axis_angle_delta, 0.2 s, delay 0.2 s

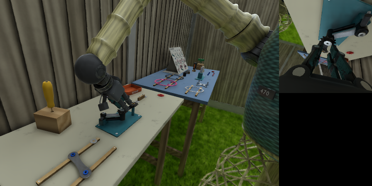R 660 -122 102, -36 -58 -73, 85 -52 0, 23. Camera 609 415 369, -2 -93 -38, -100 0 6

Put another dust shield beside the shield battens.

position: -0.1 0.0 0.6; gripper: 2.2
